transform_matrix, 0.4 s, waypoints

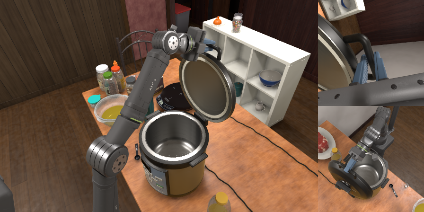R 666 232 707, 92 10 -37, 37 3 93, 16. Camera 149 -377 1115, 31 68 -67, 88 -47 -8
matrix: -0.106 0.373 0.922 0.666 0.994 0.031 0.102 0.232 0.010 0.927 -0.374 0.707; gripper: 0.016

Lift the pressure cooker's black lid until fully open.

matrix: -0.115 0.278 0.954 0.724 0.993 0.034 0.109 0.238 -0.002 0.960 -0.280 0.699; gripper: 0.010
